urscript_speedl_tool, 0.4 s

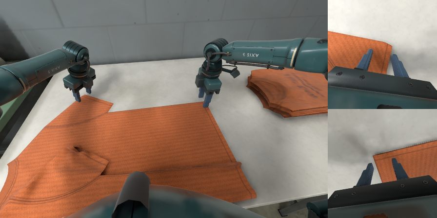R 163 424 466, -1 100 -1, 15 0 -99, 49. L -345 428 501, -29 95 12, 41 1 91, 50. Base. Head -9 46. Camera 1259, 0 72 70, 100 0 0

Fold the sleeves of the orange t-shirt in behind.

speedl(in_tool([0.000, 0.000, 0.011, -0.01, 0.02, 0.00]), a=5) # right
rq_move(140) # right
speedl(in_tool([0.009, 0.011, 0.008, -0.02, 0.01, -0.01]), a=5) # left
rq_move(139) # left
set_base([0.000, 0.000, 0.000])
set_head([0.00, 0.00])
